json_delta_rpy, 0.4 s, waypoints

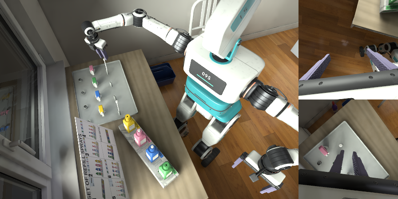R 333 -652 223, -19 -5 -98, -32 95 2, 30. L 300 410 253, 0 0 -100, 0 -100 0, 128. Base. Camera 743 298 1168, -36 -43 -83, -75 66 -2

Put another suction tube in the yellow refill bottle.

{"right": {"position": {"x": -10.2, "y": -41.3, "z": -22.9}, "rotation": {"roll": -0.8, "pitch": -0.1, "yaw": -4.1}}, "left": {"position": {"x": 0.1, "y": 0.1, "z": -0.1}}}
